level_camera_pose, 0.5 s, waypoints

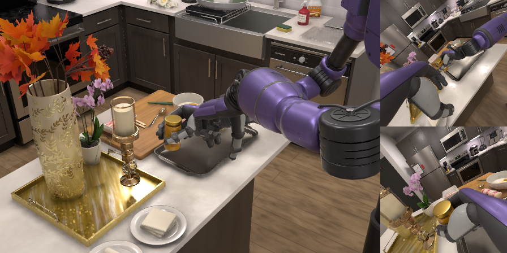R -113 1005 1587, -78 42 -46, -51 0 86, 29, tips 25 53 216, 41 104 218, 11 113 218, -18 77 98, -39 73 89. L 102 874 1313, 0 100 0, 57 0 -82, 74, tips 27 -32 218, 42 -132 219, 11 -132 219, -17 -70 116, -37 -68 104. Camera 1149, -1 52 86, 100 1 0
R472751647422542454449500586029t500500500i500500500m500500500r500500500l500500500 L525719578500600500557500418074t500500500i500500500m500500500r500500500l500500500

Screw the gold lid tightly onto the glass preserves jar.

R454750671419543460455499589014t498518495i499495499m499495497r500499499l501500501
